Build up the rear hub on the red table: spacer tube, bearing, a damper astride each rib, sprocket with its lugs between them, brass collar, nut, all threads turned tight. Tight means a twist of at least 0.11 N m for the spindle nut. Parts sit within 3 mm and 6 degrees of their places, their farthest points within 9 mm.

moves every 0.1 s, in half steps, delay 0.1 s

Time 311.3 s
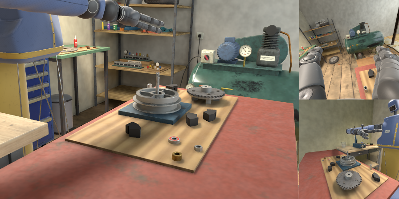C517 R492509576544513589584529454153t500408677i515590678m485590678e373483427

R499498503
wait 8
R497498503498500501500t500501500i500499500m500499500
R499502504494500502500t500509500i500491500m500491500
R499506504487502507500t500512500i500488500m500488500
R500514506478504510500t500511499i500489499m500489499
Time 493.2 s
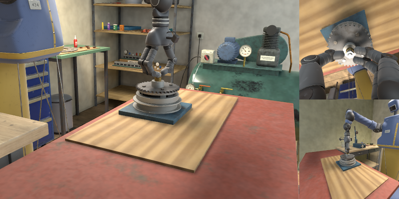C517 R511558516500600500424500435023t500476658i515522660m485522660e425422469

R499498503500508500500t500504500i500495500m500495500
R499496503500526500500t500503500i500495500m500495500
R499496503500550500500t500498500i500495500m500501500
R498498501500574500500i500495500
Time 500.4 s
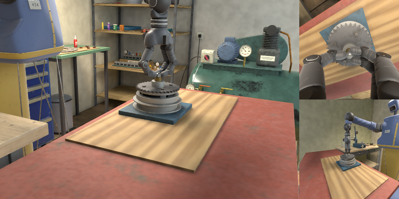C517 R510558516500600499580500560008t500482658i515510659m485515659e424436461

R501478502t500496500i500505500m500504500
R501460502t500488500i500517500m500513500
R497436503t500488502i500520500m500515500
R491426505499498498500t500492501i500516500m500511500
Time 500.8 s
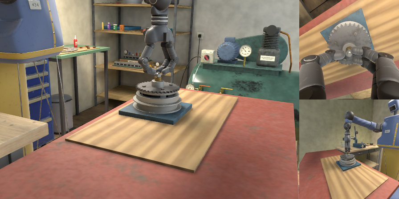C517 R510556516500600499581500559017t500478658i515514659m485519660e423434461

R478420510499492492500i500507500m500504500e464462489
R462424513496486489500e450460480
R447434517494480483500e439468471
R439446520493476479500e435476468
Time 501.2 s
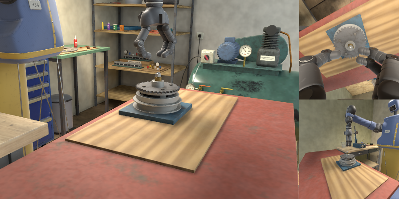C517 R508541516505600499578497562041t500468659i515531660m485531660e415426458

R437454519491476480500
R439456520491476480500
R447462519489478483500
R455466516491482486500
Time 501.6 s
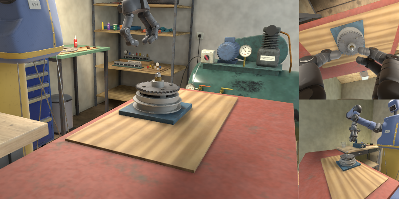C517 R494529520522597494564490576041t500468659i515531660m485531660e400421451

R466476512495488491500
R478484510496492495500
R487490507497496497500e488496496
hold
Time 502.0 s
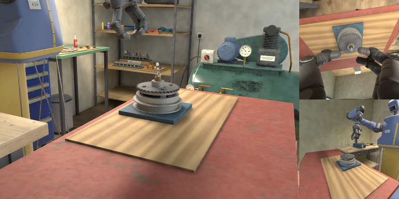C517 R487524522531595492555489583041t500468659i515531660m485531660e394419448

R497494503
hold
hold
hold
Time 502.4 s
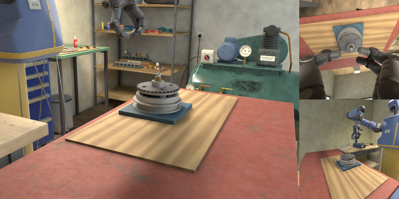C517 R486523522531595491554489583041t500468659i515531660m485531660e393418449

hold
hold
hold
hold
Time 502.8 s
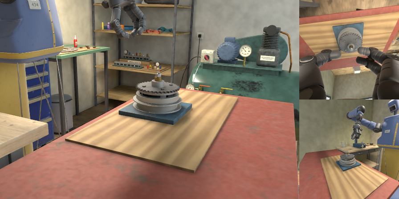C517 R486523522531595492554489583041t500468659i515531660m485531660e393418449

hold
hold
hold
hold
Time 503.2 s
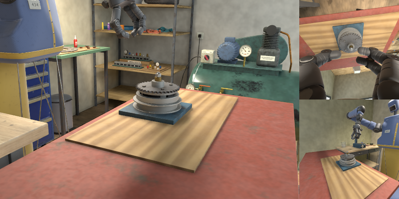C517 R486523522531595492554489583041t500468659i515531660m485531660e393418449

done
